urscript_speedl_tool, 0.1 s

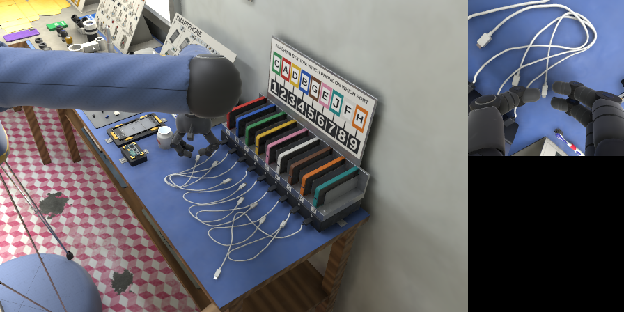R -114 965 1111, 0 100 5, -99 -1 13, 18, tips 0 -21 158, 15 19 160, -15 19 160. Base. Camera 1001, 1 66 75, 100 -1 0

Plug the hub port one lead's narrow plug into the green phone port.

speedl(in_tool([0.004, -0.009, 0.092, -0.18, 0.19, -0.62]), a=5)
rq_move(226)
set_thumb([0.000, 0.000, 0.000])
set_index([0.000, 0.000, 0.000])
set_middle([0.000, 0.000, 0.000])
set_base([0.000, 0.000, 0.00])
